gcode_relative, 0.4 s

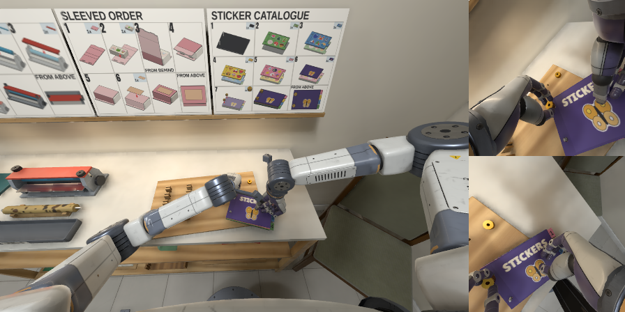R 405 -118 50, -7 56 -82, 11 -82 -57, 13, tips 15 33 124, 23 61 126, 6 61 126, -10 40 66, -21 39 59. L 469 -20 62, 4 -1 -100, -96 27 -4, 12, tips 15 -32 124, 24 -59 125, 6 -59 125, -10 -42 58, -21 -42 52. Base. Head -3 45. Camera 129 -3 622, 70 -3 -71, -4 -100 0

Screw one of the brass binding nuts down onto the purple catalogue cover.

T1 G91 G1 X0.0 Y0.0 Z0.0 A0.0 B0.0 C0.0 S22.7
T2 G91 G1 X0.6 Y-0.9 Z-10.9 A-0.3 B0.2 C0.0 S0.0
T2 M100 (thumb) 0.1 3.0 1.3
T2 M100 (index) 0.2 -0.9 0.9
T2 M100 (middle) 0.8 1.1 0.0
T2 M100 (ring) 0.0 -0.2 -0.9
T2 M100 (little) -0.4 0.0 -1.0
